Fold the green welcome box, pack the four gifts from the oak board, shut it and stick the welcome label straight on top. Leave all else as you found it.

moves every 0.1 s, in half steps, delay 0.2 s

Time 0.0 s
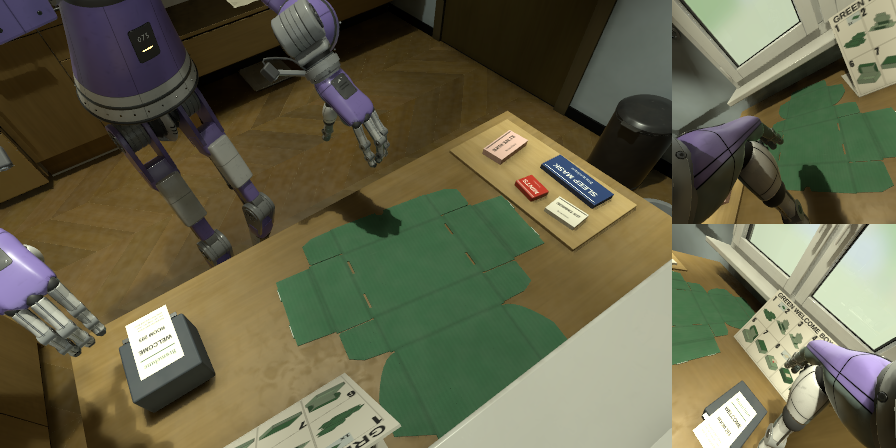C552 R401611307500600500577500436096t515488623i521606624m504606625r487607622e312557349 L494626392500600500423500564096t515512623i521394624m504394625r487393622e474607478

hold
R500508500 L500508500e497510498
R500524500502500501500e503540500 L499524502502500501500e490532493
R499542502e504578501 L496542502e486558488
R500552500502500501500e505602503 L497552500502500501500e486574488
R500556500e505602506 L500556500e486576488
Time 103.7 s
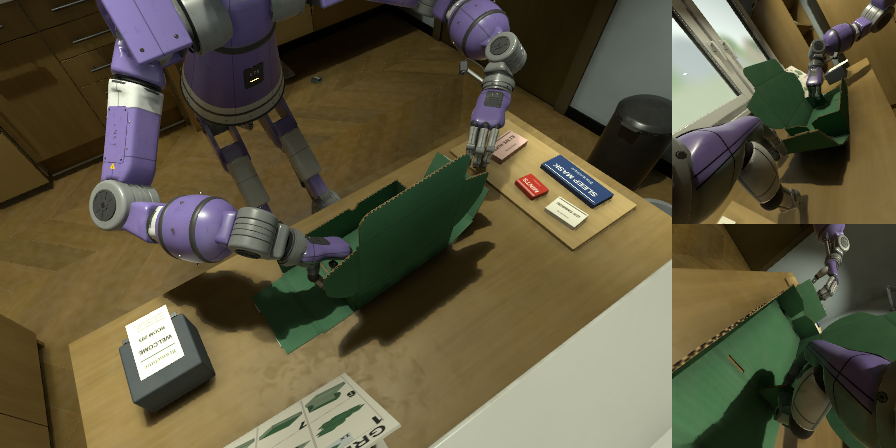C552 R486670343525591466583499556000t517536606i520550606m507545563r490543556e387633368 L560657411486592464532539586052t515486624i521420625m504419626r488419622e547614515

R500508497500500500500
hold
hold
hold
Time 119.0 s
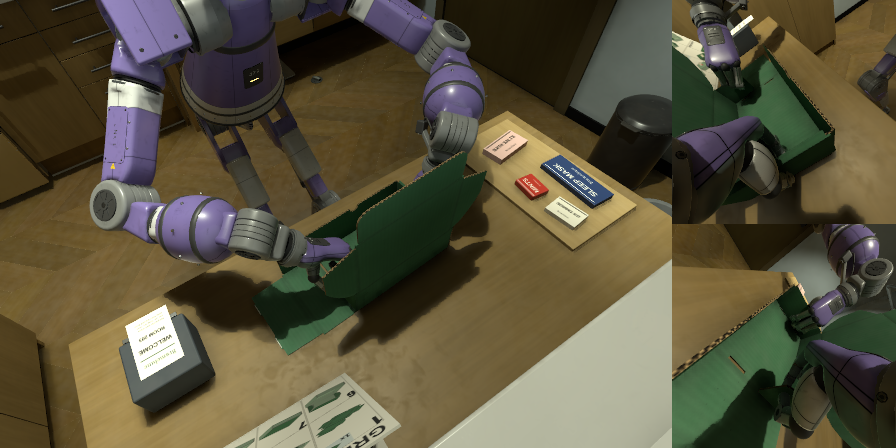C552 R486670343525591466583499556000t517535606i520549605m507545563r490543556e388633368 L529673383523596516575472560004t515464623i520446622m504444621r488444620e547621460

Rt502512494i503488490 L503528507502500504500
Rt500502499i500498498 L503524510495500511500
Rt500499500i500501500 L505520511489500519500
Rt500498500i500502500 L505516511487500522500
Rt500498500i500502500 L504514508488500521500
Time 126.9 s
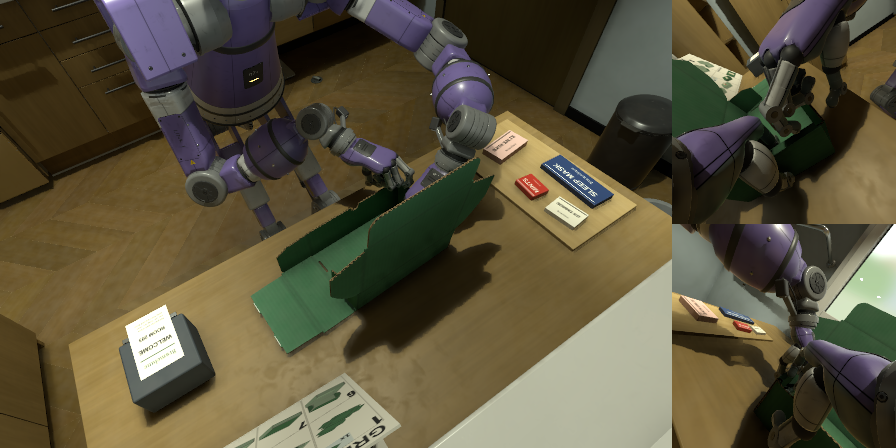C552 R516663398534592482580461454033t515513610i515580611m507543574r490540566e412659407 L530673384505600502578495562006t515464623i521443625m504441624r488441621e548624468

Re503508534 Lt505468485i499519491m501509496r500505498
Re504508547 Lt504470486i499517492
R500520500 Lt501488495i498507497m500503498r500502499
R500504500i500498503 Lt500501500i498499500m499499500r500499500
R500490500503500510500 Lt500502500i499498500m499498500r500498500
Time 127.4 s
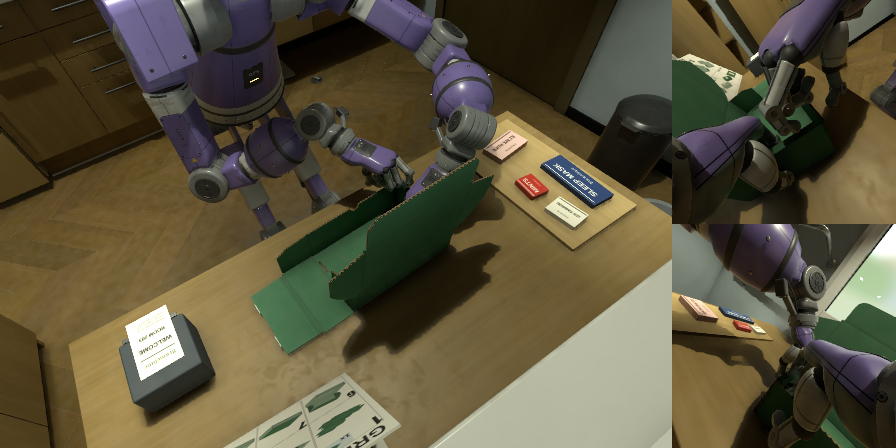C552 R516663398534592482580462454033t515513610i515580610m507543574r490540566e412661413 L530673384505600502578495562004t515462623i523444624m504442623r487442621e548624468

R497476500 Lt500503500i499498500m500497500r500497500
R483462496500496503500i500500499 L501502498t500503500i500498500m500497500r500497500
R465454487500492497500i500501498 Lt500505500i499495500m500495500r500495500
R450456470499482494500i500502498 L498498499500500503500t500511500i500488500m500489501r500490500
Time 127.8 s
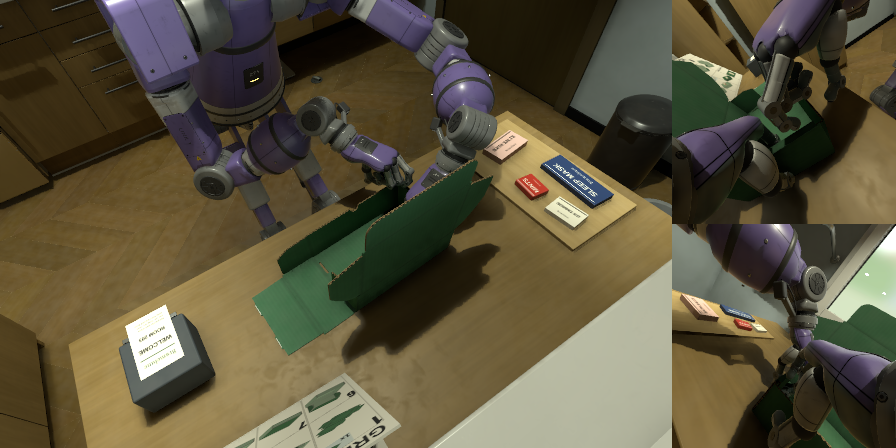C552 R515660398530594483581465453032t515513610i515578613m507543574r490540566e415660414 L530673384505600503578495562009t515465624i522441625m503440624r487439621e548624468

R445458454497474490500 L499496502499500504500t500514501i500486501m500488502r500488500
R446464435495468489500i500501499 L499488502497500505500
R448472424496468488500 L502478501495500507500
R448482432496474488500 L500468500m501498500
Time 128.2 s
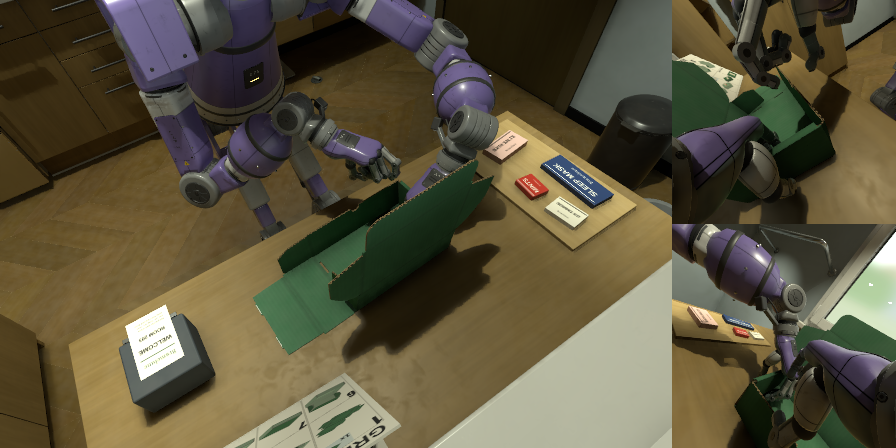C552 R506651392536592485585461464033t515513610i515580611m507543574r490540566e407659405 L530673384503600503578496562030t515475624i521431625m503430624r487430621e548624468

R447494450500482490500 L498462499t500501500i500499500
R444500461500486493500 L497450498
R446502465500488493500 L495442497500498500500
R443506470500488493500 L490440490500492500500
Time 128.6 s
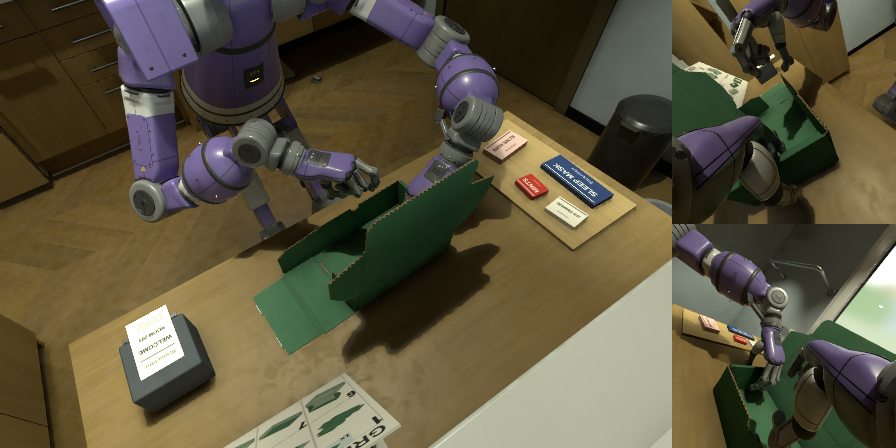C552 R494647378546588491587453482033t515513610i515580610m507543574r490540566e383649388 L530665384500600500579499562041t515481624i521426625m504425625r487425621e549621469

R437508478499488494500 L483446486500484500500
R434508486499490494500 L473464479499476502500
R433510487500490493500 L466482471499470502500
R444512490500488493500 L470496474500474500500
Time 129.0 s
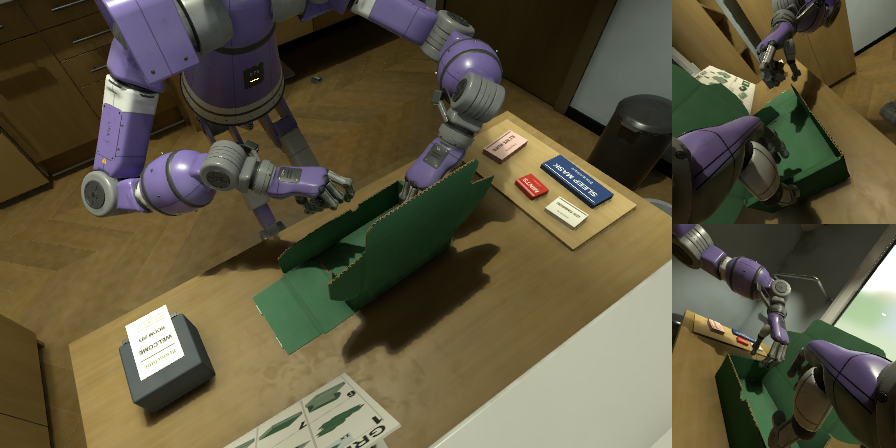C552 R482647373550586495586449490033t515513610i515580610m507543574r490540566e363636386 L527654382500600500573500568041t515481624i521425625m504425625r487425621e550618467

R455514491501488496500 L477502481500480500500
R466514493501488496500 L485504487500484500500
R466516493501490496500e472426478 L486506488500484500500
R466520489501490498500e480454491 L485508487500482500500
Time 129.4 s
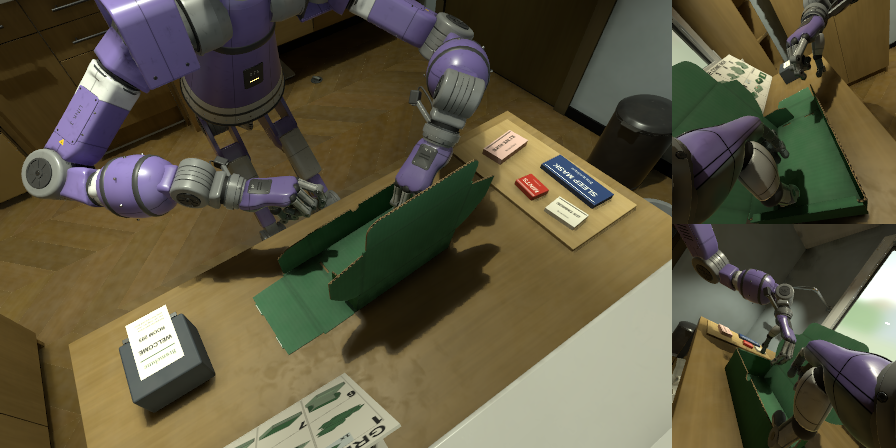C552 R472649371554584498584446496033t515513610i515580610m507543574r490540566e352623383 L522652377500600500562500579041t515481624i521425625m504425625r487425621e549619465

R477540484502482501500e498518513 L479526485500478500500e493510495
R489554485503474500500e518566527 L478546482500472500500
R500548493504476498500 L483564486500472500500
R504536498503482500500 L487574494500476500500
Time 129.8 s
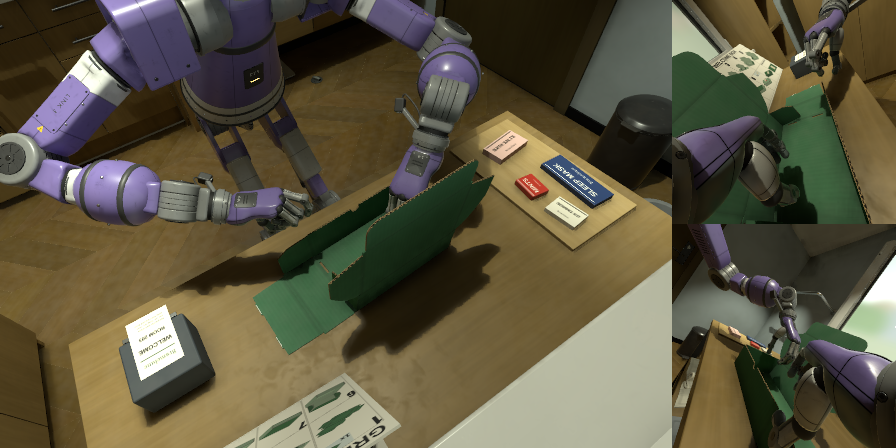C552 R465656369555583505583445506033t515513610i515580610m507543574r490540566e350620383 L518656374500600501548499588041t515481624i521425625m504425625r487425621e548622464

R504520501 L492564497498484499500
L497550498498492499500
L498534499
L500522500
